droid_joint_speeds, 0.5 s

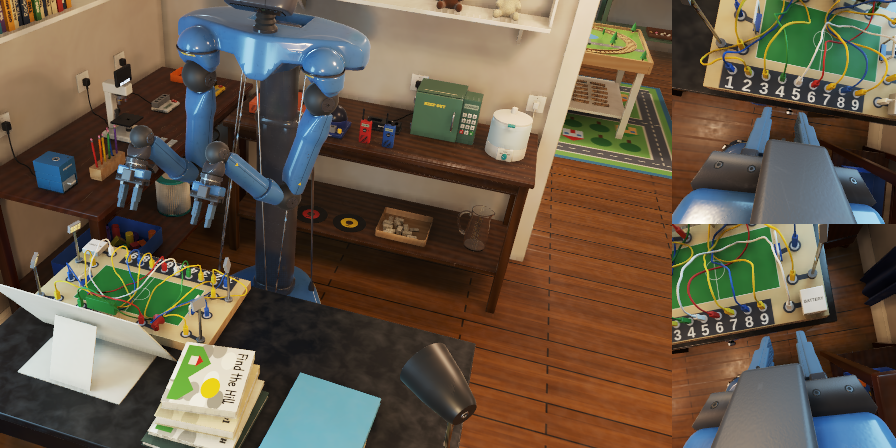R joints 19 -1 142 11 -110 -13, 448 -302 170, 53 0 -85, 0 -100 0, 35. L joints -47 11 126 -25 -110 33, 446 -45 170, 55 -1 -84, 0 -100 2, 35. Torso joints 597. Base. Camera 1973 760 1306, -81 -20 -55, -28 96 8

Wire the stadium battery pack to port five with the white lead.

[-0.02, 0.03, -0.07, -0.02, 0.02, 0.01, 0.63, 0.04, 0.02, -0.06, 0.04, 0.03, -0.01, 0.63, 0.000, -0.184, 0.000, -0.003]
